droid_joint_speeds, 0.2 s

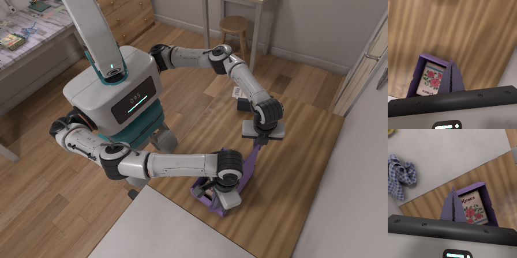R joints 106 0 -107 35 -70 102 -27, 583 -105 958, -9 -13 -99, -86 50 1, 2. L joints 106 11 -102 46 -76 103 -26, 582 165 960, -9 14 -99, 86 51 -1, 2. Torso joints 281. Base. Camera 739 -297 1728, -43 41 -81, 78 62 -10

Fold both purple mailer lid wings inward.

[0.01, 0.01, 0.01, 0.03, 0.09, 0.03, 0.72, 0.98, 0.06, -0.01, -0.16, 0.00, 0.24, -0.02, 0.67, 0.98, -0.001, 0.000, 0.000, 0.00]
